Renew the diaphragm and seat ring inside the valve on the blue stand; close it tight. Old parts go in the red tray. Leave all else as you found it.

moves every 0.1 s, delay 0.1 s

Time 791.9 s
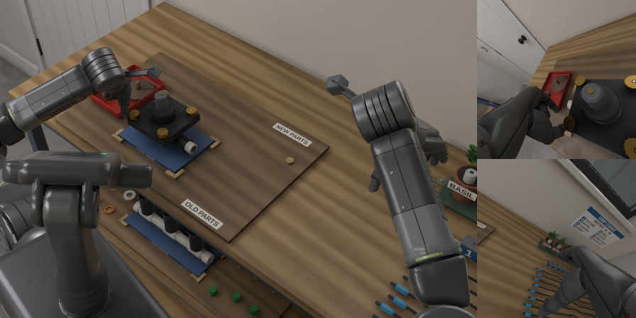C546 R569681420500600500577500564096t515488623i521606624m504606625r487607622l472604602e565665333 L435736520500600500508500400015t514474624i515432625m506456574r490460566l479460559e369712463

L500481498t501516500i500487500
L505471495500505500500t501517500i500484500
L511465490500512500500t500517500i500483500
L517460483500519500500t500512500i500487500
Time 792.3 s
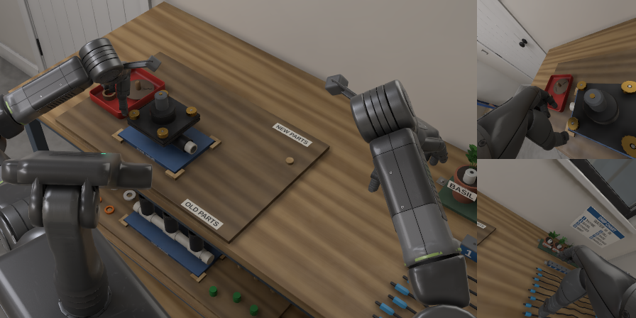C546 R569681420500600500577500564096t515488623i521606624m504606625r487607622l472604602e565665333 L436728519500600500504500400039t515490624i515417625m506456574r490460566l479460559e370709464

L522458478500524500500i500493500
L525459474500527500500
L526460473500528500500
L526462473500527499500
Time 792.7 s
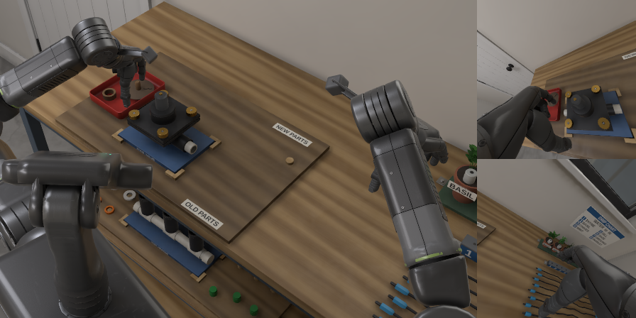C546 R569681420500600500577500564096t515488623i521606624m504606625r487607622l472604602e565665333 L446711509499600500467500406054t515500624i515407625m506456574r490460566l479460559e370696465

L527462474499527499500
L524468477499523499500
L519475482500518500500
L511486489500511499500
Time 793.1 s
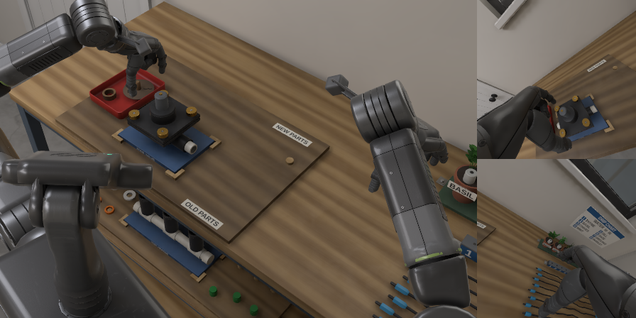C546 R569681420500600500577500564096t515488623i521606624m504606625r487607622l472604602e565665333 L456698501499600500439500421054t515500624i515407625m506456574r490460566l479460559e371681464

L504494495
hold
L500499499500500500500
hold
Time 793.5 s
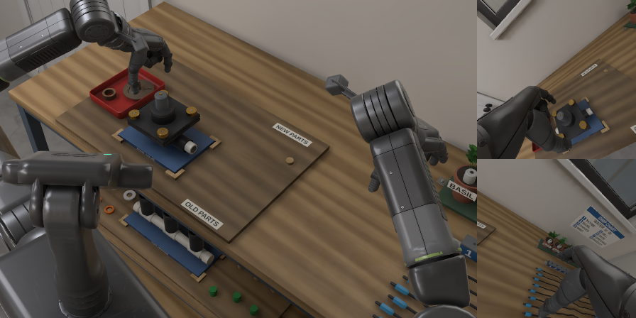C546 R569681420500600500577500564096t515488623i521606624m504606625r487607622l472604602e565665333 L457697500500600500436500423054t515500624i515407625m506456574r490460566l479460559e371680464

hold
hold
hold
hold
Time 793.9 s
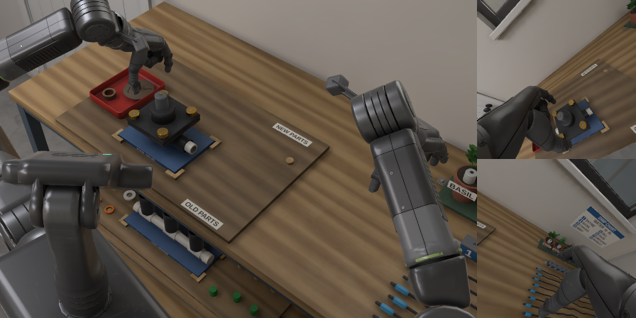C546 R569681420500600500577500564096t515488623i521606624m504606625r487607622l472604602e565665333 L457697500500600500436500423054t515500624i515407625m506456574r490460566l479460559e371680464

hold
hold
hold
hold
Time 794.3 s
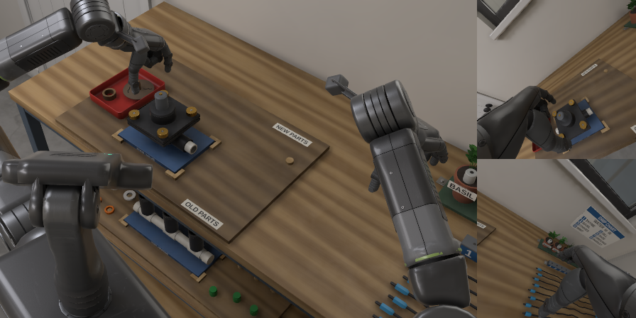C546 R569681420500600500577500564096t515488623i521606624m504606625r487607622l472604602e565665333 L457697500500600500436500423054t515500624i515407625m506456574r490460566l479460559e371680464

hold
hold
hold
hold
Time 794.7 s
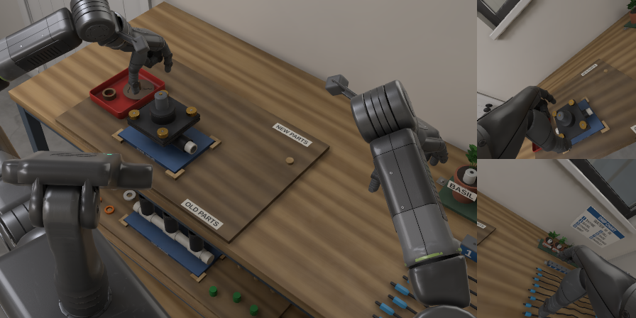C546 R569681420500600500577500564096t515488623i521606624m504606625r487607622l472604602e565665333 L457697500500600500436500423054t515500624i515407625m506456574r490460566l479460559e371680464

done
